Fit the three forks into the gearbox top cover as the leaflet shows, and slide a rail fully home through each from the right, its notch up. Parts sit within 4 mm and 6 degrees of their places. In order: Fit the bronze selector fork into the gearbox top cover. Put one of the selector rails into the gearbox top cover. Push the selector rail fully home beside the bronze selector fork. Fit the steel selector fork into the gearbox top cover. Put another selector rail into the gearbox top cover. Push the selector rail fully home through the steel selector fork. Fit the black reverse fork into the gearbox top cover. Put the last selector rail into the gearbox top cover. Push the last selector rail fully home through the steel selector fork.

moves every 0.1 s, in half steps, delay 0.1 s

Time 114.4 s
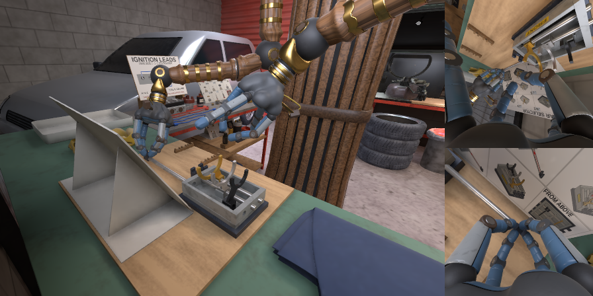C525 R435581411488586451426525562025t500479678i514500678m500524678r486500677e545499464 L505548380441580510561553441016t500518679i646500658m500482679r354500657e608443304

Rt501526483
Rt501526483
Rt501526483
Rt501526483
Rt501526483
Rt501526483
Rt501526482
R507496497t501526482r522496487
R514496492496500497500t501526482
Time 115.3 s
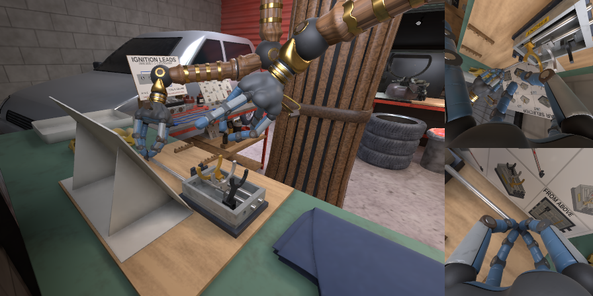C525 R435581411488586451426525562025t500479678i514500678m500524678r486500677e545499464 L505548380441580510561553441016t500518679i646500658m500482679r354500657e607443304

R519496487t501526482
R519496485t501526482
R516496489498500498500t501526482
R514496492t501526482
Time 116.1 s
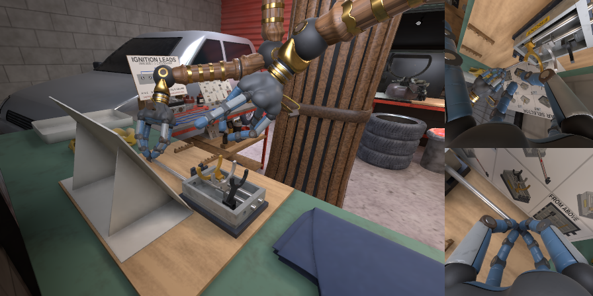C525 R439581409488586450426526562025t500480678i514500678m500524678r486501678e547499465 L504548380441580510561553441016t500518679i646500658m500482679r354500657e607443304

Rt502526482
R506500499t502526483
R502500502t502526483
R499498506496500497500t502526482
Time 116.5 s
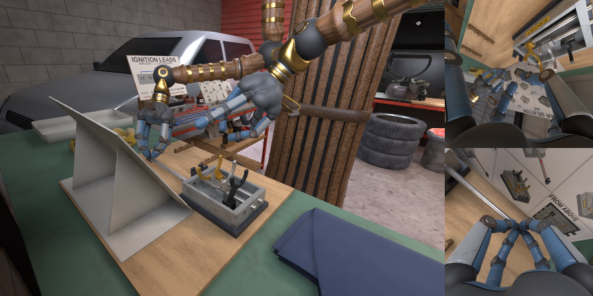C525 R439581409488586450426526562025t500479678i514500678m500524678r486501678e547499464 L505548380441580510561553441016t500518679i646500658m500482679r354500657e608443304

R497496506496500497500t502526482
R502496500496500497500t502526482
R509496496t502526482
R511496494498500498500t502526482
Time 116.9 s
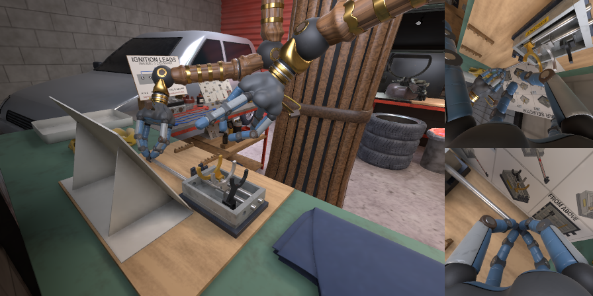C525 R438581409489585449426528562025t500479678i514500678m500524678r486500678e546499464 L505548380441580510561553441016t500518679i646500658m500482679r354500657e608443304

R509496494t502526482
Rt502526482r521496487
Rt502526482
Rt502526482
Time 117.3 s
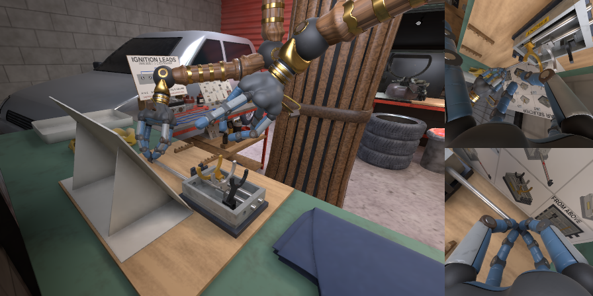C525 R440581407490585449427528562025t500479678i514500678m500524678r486500678e547499464 L505548380441580510561553441016t500518679i646500658m500482679r354500657e607443304

Rt502527482
Rt502527482
Rt502527482
R504496499t502527482
R514496492t502527482e505498493
R526496482500500498500t502527482
R540496469t502527482
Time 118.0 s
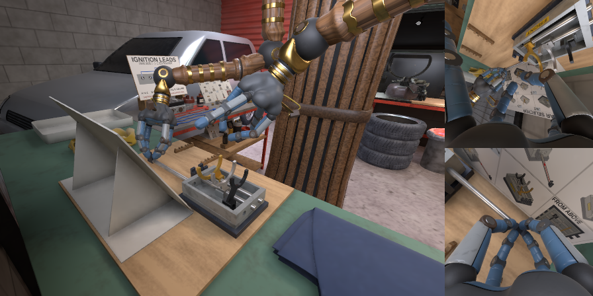C525 R440581407490585449427528562025t500479678i514500678m500524678r486500678e548498464 L505548380441580510561553441016t500518679i646500658m500482679r354500657e607443304

R553496455500500498500t502527482
R558496450501500496500t502527481
R560496450501500496500t502527481
R558496450501500496500t502527481
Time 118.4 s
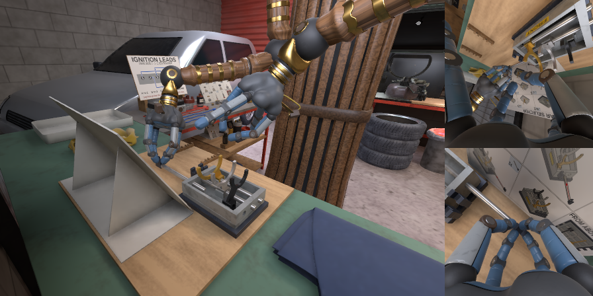C525 R451581398491586451427528562025t500479678i514500678m500524678r486500678e554497464 L505548380441580510561553441016t500518679i646500658m500482679r354500657e607443304

R557496454t502527481
R553496455500500498500t502527481
R549496458501500496500t502527481
R538496469t502527481
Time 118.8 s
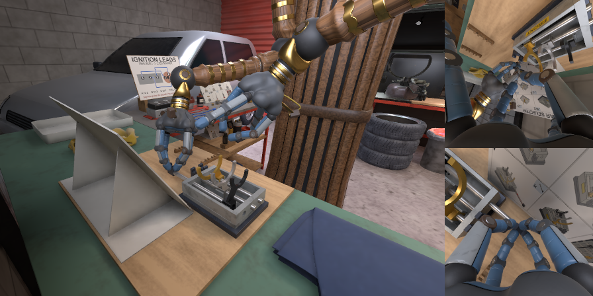C525 R463581387492588452427528563025t500479678i514500678m500524678r486500678e561496465 L505548380441580510561553441016t500518679i646500658m500482679r354500657e607443304

R528498481t502527481
R516498491t502527481
Rt502527481
R502496502t502527481
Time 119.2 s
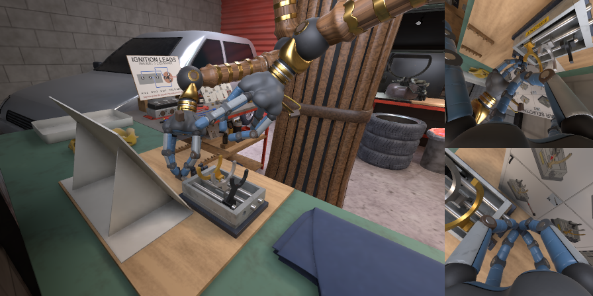C525 R469581381493588453428528563025t500479678i514500678m500524678r486500678e563495466 L505548380441580510561553441016t500518679i646500658m500482679r354500657e607443304

Rt502527481
Rt502527481
Rt502527481
Rt502527481
Rt502527481
R501496504t502527481
Rt502527481
Rt502527481
Rt502527481
R502500502502500500500t501514492i486501492m499480489r511498494
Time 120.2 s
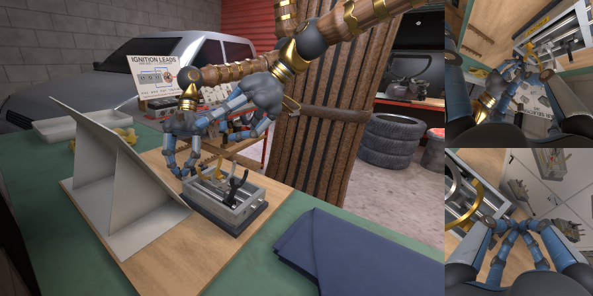C525 R469581382493588453428528563025t500479678i514500678m500524678r486500678e563495466 L505548380441580510561553441016t500518679i646500658m500482679r354500657e608443304

Rt500501500i499500500m500499500r501500500e498502491
R502498502t500499500i501500500m500501500r499500500
Rt500499500i501500500m500502500r498500500
Rt500499499i501500499m500502499r498500499
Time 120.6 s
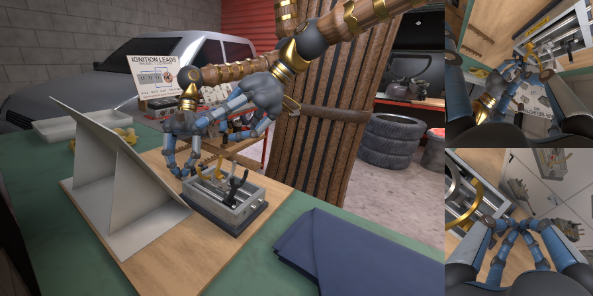C525 R469581382493588454428527563029t500477679i516499679m501525679r485500678e563495465 L505548380440580510561553441016t500518679i646500658m500482679r354500657e607443304

Rt500498499i502500499m500502499r497500500
Rt500495499i509501499m500504499r490500500
Ri511501499m500503500r490500501
Rt500498501i509501500m500501501
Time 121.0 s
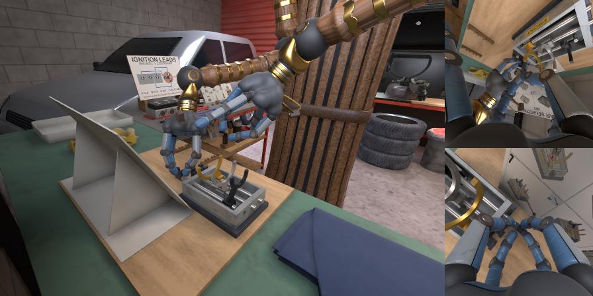C525 R469581382493588453428527563036t500473678i521500678m501528678r479500677e563495465 L505548380441580510561553441016t500518679i646500658m500482679r354500657e607443304

Rt500501501i504500501m499498501
R502492502498498500500
R501480504i499500501
R495472505494488497500m500499500
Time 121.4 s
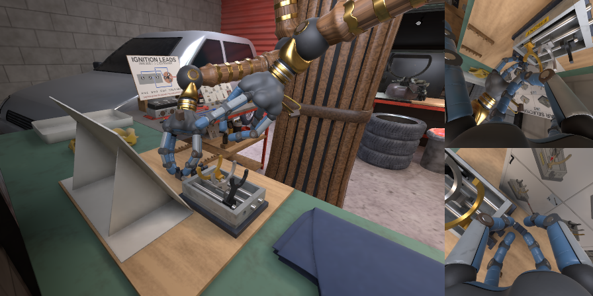C525 R469580382493588453427528563035t500473679i528500679m500528679r474500678e563495465 L505548380441580510561553441016t500518679i646500658m500482679r354500657e607443304

R487468506489468496500
R477478506481448494500
R467492504471434493500
R463504503463430491500
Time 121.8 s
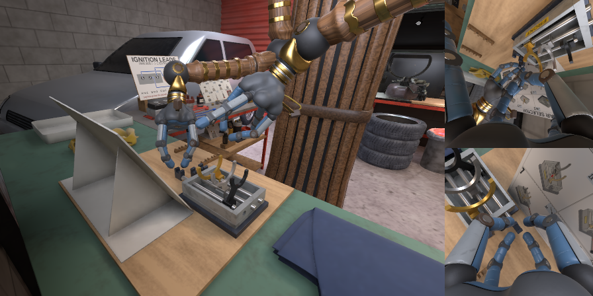C525 R467574382511582444414536536034t500473679i527500679m500527679r474500678e555497465 L505548380440580510561553441016t500518679i646500658m500482679r354500657e607443304

R467512502463436493500
R480518498468454496500
R497518493482476499500
R514514488494490499500
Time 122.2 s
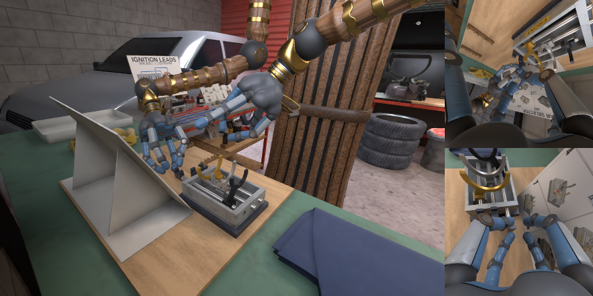C525 R462578382538566435410542489034t500473679i527500679m500527679r474500678e530499462 L504548380441580510561553441016t500518679i646500658m500482679r354500657e607443304

R521504484
R521500486
R516498489r499499501
R509498494
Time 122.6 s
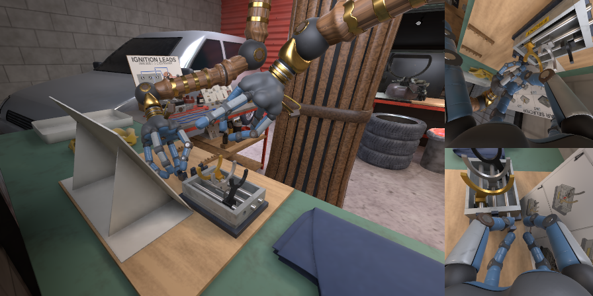C525 R465579379540565436410542487034t500473679i527500679m500527679r474501678e528499461 L505548380440580510561553441016t500518679i646500658m500482679r354500657e608443304

R502498498
R500498502r500498500
hold
Rr501500500
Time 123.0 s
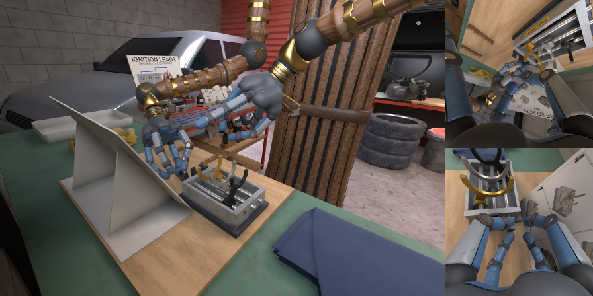C525 R466579378540565436410542487034t500473679i527500679m500527679r473499679e529499461 L505548380441580510561553441016t500518679i646500658m500482679r354500657e607443304

hold
Rr500501500
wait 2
R498500498
R495502495
R497506495
R500508498
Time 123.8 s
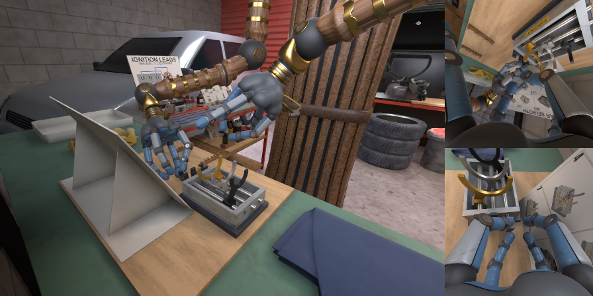C525 R465579377540565436410542487034t500473679i527500679m500527679r473500679e528499461 L505548380441580510561553441016t500518679i646500658m500482679r354500657e607443304

R502506500
hold
R507502507
R510502510500500502500
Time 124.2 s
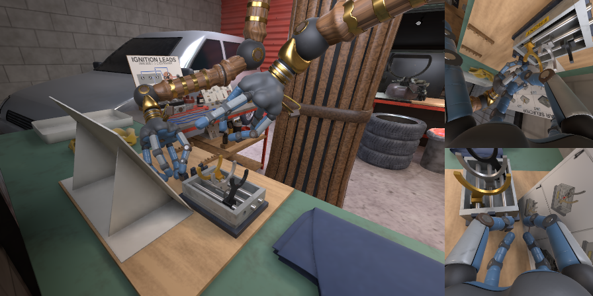C525 R464580377540565436410542487035t500472679i527500679m500527679r473500679e527499461 L505548380441580510561553441016t500518679i646500658m500482679r354500657e607443304

R510502510t500501500
R509504504
R513504494
R521504486t500501500
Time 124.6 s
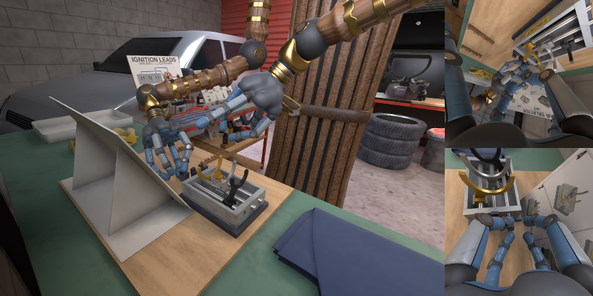C525 R466580378540565435410542487034t500473679i527500679m500527679r473500679e529499461 L505548380441580510561553441016t500518679i646500658m500482679r354500657e607443304

R524504482
R521504484r500499500
R514502492
R506500499t500499501
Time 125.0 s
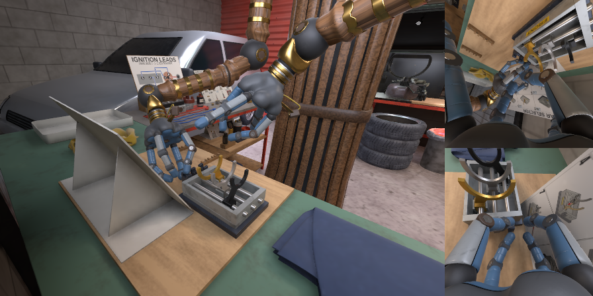C525 R469580376540565436410542487033t500474678i527500679m500527679r473501679e530499461 L505548380441580510561553441016t500518679i646500658m500482679r354500657e607443304

R504494501r501498500
R501486504t500498501
R492476511r501498499
R480470521
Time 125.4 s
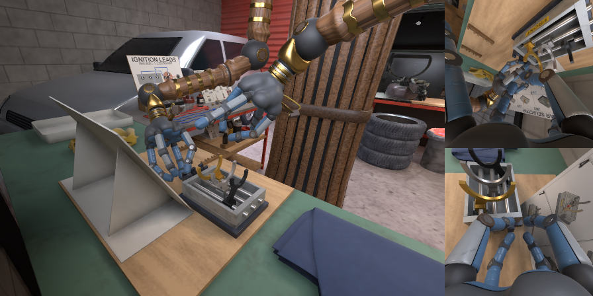C525 R469579376540565436410542487034t500474679i527500679m500527679r473500679e531500462 L505548380441580510561553441016t500518679i646500658m500482679r354500657e607443304

R471472537
R469478547r500501500
R480488533
R494496511
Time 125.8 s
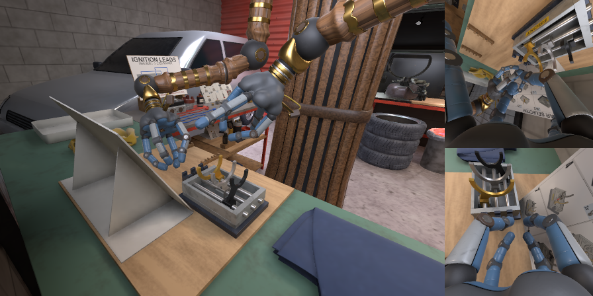C525 R463573383539565435410541487035t500473679i527500679m500527679r474499678e530499462 L505548380441580510561553441016t500518679i646500658m500482679r354500657e608443304

hold
hold
hold
hold
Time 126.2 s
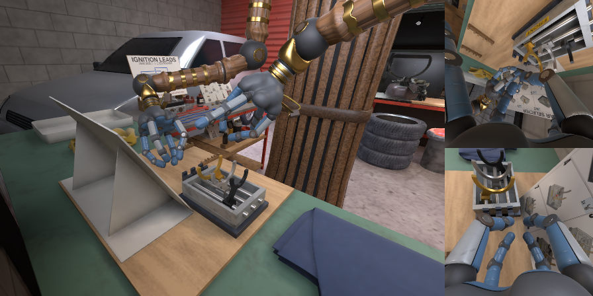C525 R461573384540565436410542487035t500473679i527500679m500527679r474500678e529499462 L505548380441580510561553441016t500518679i646500658m500482679r354500657e607443304

R525502509498504502500
R550504515493508505500
R567506521493512507500
R571508521493512507500e594492507
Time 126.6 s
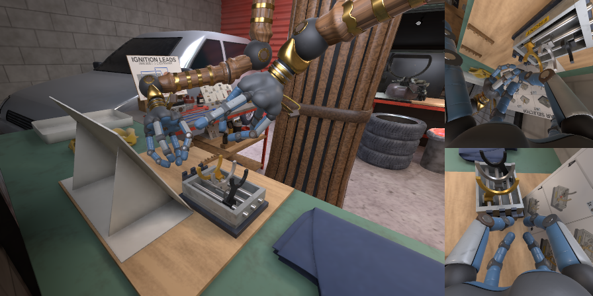C525 R466573386537564433409540488035t500473679i527500679m500527679r474500678e536499463 L504548380441580510561553441016t500518679i646500658m500482679r354500657e607443304

R560514515493508507500
R537518507495506505500
R518518501
R506516501
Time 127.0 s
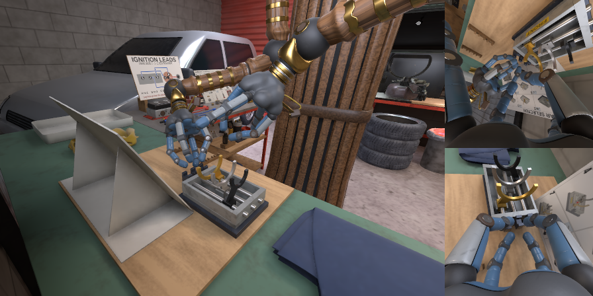C525 R478576389529563428407535493035t500473679i527500679m500527679r474500678e553498465 L505548380440580510561553441016t500518679i646500658m500482679r354500657e607443304

R500516502
R500514502
R502506502t500501499
R504504503500500500500
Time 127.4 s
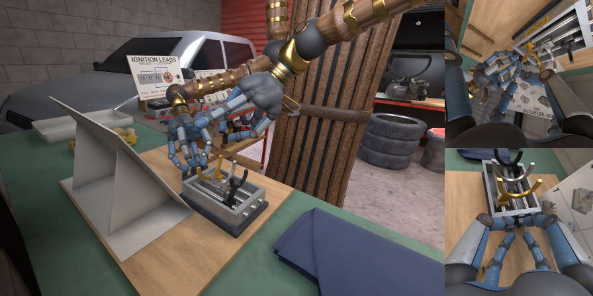C525 R478580389529562427407535493035t500472679i527500679m500527679r474500678e552498465 L505548380441580510561553441016t500518679i646500658m500482679r354500657e607443304

R506504503
R507502507
hold
R506504503
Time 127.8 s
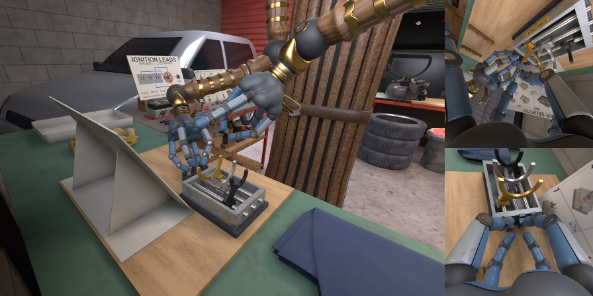C525 R479580389529562427407536493035t500473679i527500679m500527679r474500678e553498465 L505548380440580510561553441016t500518679i646500658m500482679r354500657e607443304

R509504498
R513502494t500501500
R509500496
R502498498r499498501
